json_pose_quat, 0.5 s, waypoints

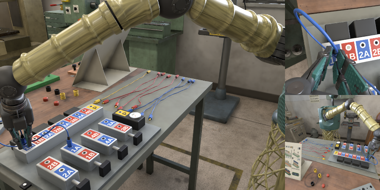R 922 -583 91, -3 -30 -95, -99 13 0, 14. Camera 1036 171 548, -57 -71 -42, -77 63 -1
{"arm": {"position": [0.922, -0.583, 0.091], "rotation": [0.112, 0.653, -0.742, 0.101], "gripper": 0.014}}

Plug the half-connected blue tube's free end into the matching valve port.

{"arm": {"position": [0.922, -0.585, 0.085], "rotation": [0.104, 0.654, -0.744, 0.090], "gripper": 0.000}}
